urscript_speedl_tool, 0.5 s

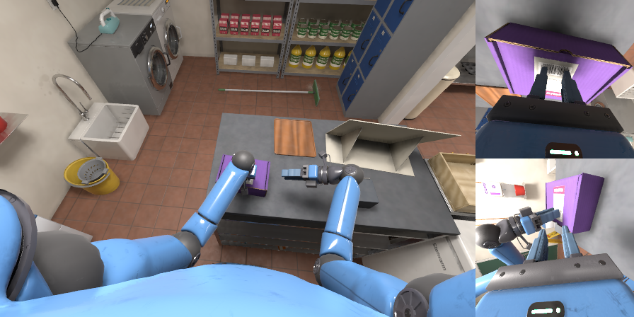R 193 693 381, -86 44 25, 49 86 15, 30. L 31 773 419, 5 96 27, -98 0 18, 30. Base. Camera 866, 0 83 55, 100 0 0

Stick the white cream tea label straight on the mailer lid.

speedl(in_tool([0.001, 0.000, -0.001, 0.00, 0.00, 0.00]), a=5) # right
rq_move(173) # right
speedl(in_tool([-0.004, 0.000, -0.011, 0.00, 0.00, 0.00]), a=5) # left
rq_move(173) # left
set_base([-0.001, 0.000, 0.000])
